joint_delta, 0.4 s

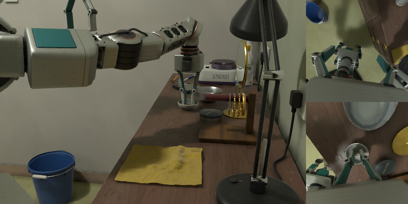R joints 100 16 -68 32 111 -119 24, 793 -308 33, 0 0 -100, 50 -87 0, 19. L joints 142 -3 -92 73 -94 120 -144, 489 -78 303, 0 0 -100, 0 -100 0, 144. Torso joints 173. Camera -81 -1108 397, 63 72 -30, 75 -66 -1

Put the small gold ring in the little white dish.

R495499500498494509494515
